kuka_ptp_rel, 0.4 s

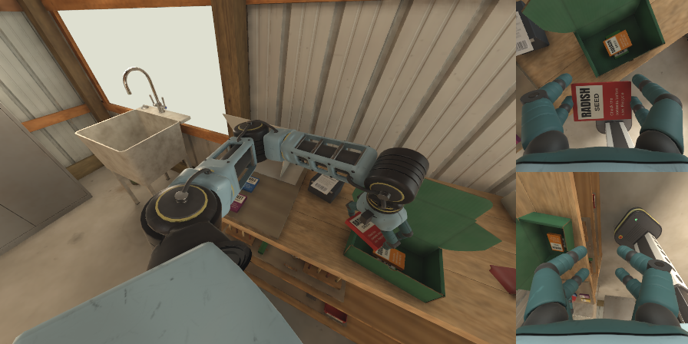R joints 99 56 -88 104 -73 87 16, 464 -182 1116, -2 26 -97, -84 -53 -13, 40, tips 18 -28 131, 19 28 131, -19 28 131, -19 -28 131. L joints 81 47 -74 124 -112 93 -20, 465 130 1089, 39 -2 -92, -5 -100 1, 81, tips 19 49 131, 19 -48 131, -19 -49 131, -19 49 131. Torso joints 771. Base. Head 60 42. Camera 96 72 1478, 37 64 -67, 87 -50 0

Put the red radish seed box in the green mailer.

R: GRIP(39.9)
L: GRIP(80.6)
SET_base({forward 6.5, left -10.9, turn_left 1.60})
